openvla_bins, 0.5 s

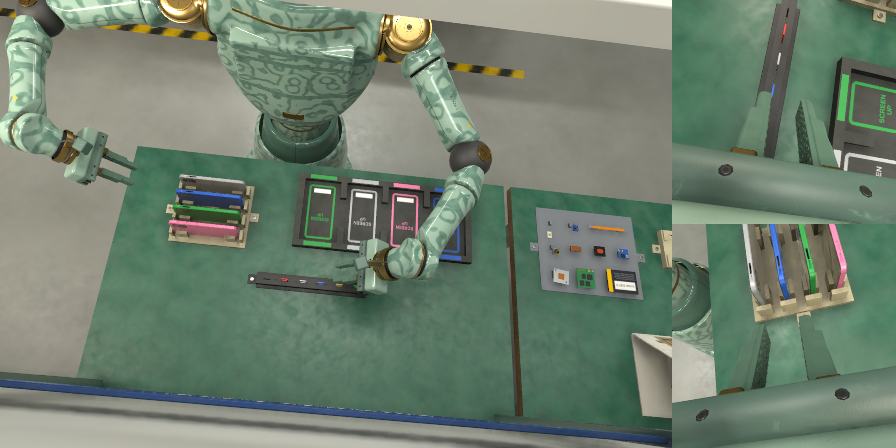R -468 -114 1054, 65 32 69, -8 93 -35, 28. L 10 110 1054, -73 19 66, 8 -93 36, 24. Base. Camera 1131, 8 -34 -94

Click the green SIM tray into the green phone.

128 128 128 128 128 128 65 161 147 148 128 129 128 56 128 128 128
